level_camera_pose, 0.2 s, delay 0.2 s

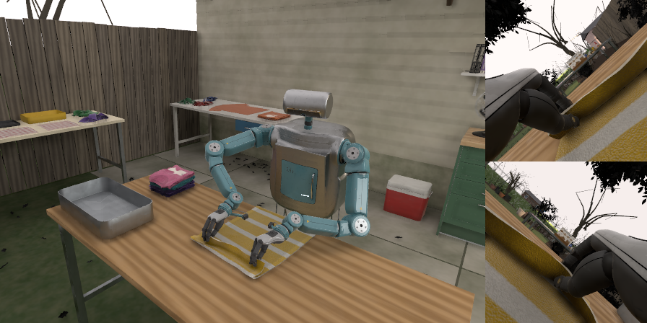R -126 745 1106, -35 78 -52, -43 -63 -65, 0, tips 15 38 124, 20 54 124, 4 51 126. L 59 744 962, -43 80 -42, 57 60 56, 0, tips 15 -37 125, 21 -52 126, 4 -51 126. Base. Camera 1576, 1 34 94, 100 -2 0
R469686526465578448457437435000t500500500i500500500m500500500 L515686491457580458557560556000t500500500i500500500m500500500 B500500500

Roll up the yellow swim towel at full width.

R466686521467581451455441433000t501513495i500494498m500494497 L512685485459582460558557557000t502482494i498513495m501505497
